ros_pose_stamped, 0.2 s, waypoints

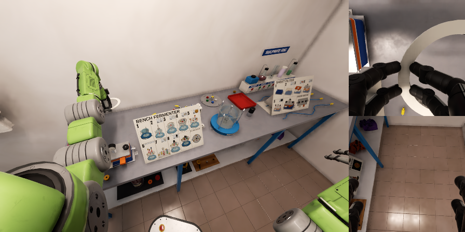R 424 -611 1120, 33 -47 -82, -82 -57 0, 126, tips 18 -74 147, 18 74 147, -18 74 147, -18 -74 147. L 592 559 1070, -3 -3 -100, 86 51 -4, 10, tips 18 10 145, 18 -15 145, -18 -14 145, -18 11 145. Base. Camera 114 18 1582, 69 15 -70, 21 -98 0
right_pose: {position: {x: 0.4244, y: -0.6108, z: 1.1200}, orientation: {x: 0.846, y: -0.441, z: 0.267, w: 0.139}}
right_gripper: {position: 0.1261}
right_thumb: {thumb_x: 0.0184, thumb_y: -0.0739, thumb_z: 0.1467}
right_index: {index_x: 0.0184, index_y: 0.0737, index_z: 0.1467}
right_middle: {middle_x: -0.0184, middle_y: 0.0737, middle_z: 0.1467}
right_ring: {ring_x: -0.0184, ring_y: -0.0737, ring_z: 0.1467}
left_pose: {position: {x: 0.5915, y: 0.5588, z: 1.0698}, orientation: {x: -0.496, y: -0.868, z: 0.020, w: 0.006}}
left_gripper: {position: 0.0096}
left_thumb: {thumb_x: 0.0180, thumb_y: 0.0102, thumb_z: 0.1450}
left_index: {index_x: 0.0184, index_y: -0.0154, index_z: 0.1450}
left_middle: {middle_x: -0.0184, middle_y: -0.0137, middle_z: 0.1450}
left_ring: {ring_x: -0.0184, ring_y: 0.0113, ring_z: 0.1450}
base: {forward: 0.0000, left: 0.0000, turn_left: 0.000}

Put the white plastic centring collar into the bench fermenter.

right_pose: {position: {x: 0.4238, y: -0.6090, z: 1.1211}, orientation: {x: 0.846, y: -0.441, z: 0.266, w: 0.139}}
right_thumb: {thumb_x: 0.0184, thumb_y: -0.0738, thumb_z: 0.1467}
right_index: {index_x: 0.0184, index_y: 0.0736, index_z: 0.1467}
right_middle: {middle_x: -0.0184, middle_y: 0.0736, middle_z: 0.1467}
right_ring: {ring_x: -0.0184, ring_y: -0.0736, ring_z: 0.1467}
left_pose: {position: {x: 0.5909, y: 0.5605, z: 1.0695}, orientation: {x: -0.496, y: -0.868, z: 0.019, w: 0.006}}
left_gripper: {position: 0.0000}
left_thumb: {thumb_x: 0.0188, thumb_y: -0.0170, thumb_z: 0.1288}
left_index: {index_x: 0.0184, index_y: 0.0244, index_z: 0.1193}
left_middle: {middle_x: -0.0184, middle_y: 0.0260, middle_z: 0.1183}
left_ring: {ring_x: -0.0194, ring_y: -0.0267, ring_z: 0.1190}
base: {forward: 0.0042, left: -0.0075, turn_left: -0.010}
